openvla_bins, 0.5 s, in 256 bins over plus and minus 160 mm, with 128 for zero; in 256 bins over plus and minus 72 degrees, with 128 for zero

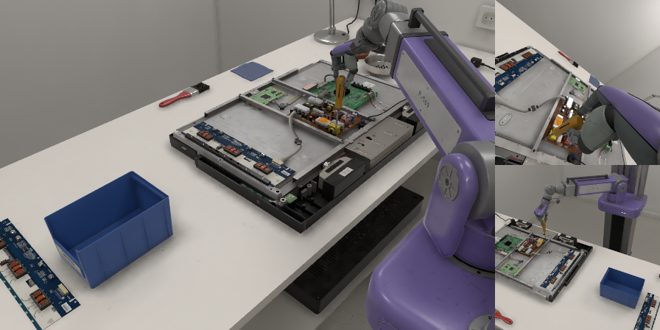R 255 -229 1223, 3 80 60, -59 -47 66, 2, tips 16 30 122, 16 62 122, 7 32 70, -8 29 64, -17 30 57. Camera 1596, -2 -80 -59

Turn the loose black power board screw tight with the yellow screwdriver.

128 127 128 127 95 104 0 128 128 128 128 128 128 128 128 128 128 128 128 128 128 128
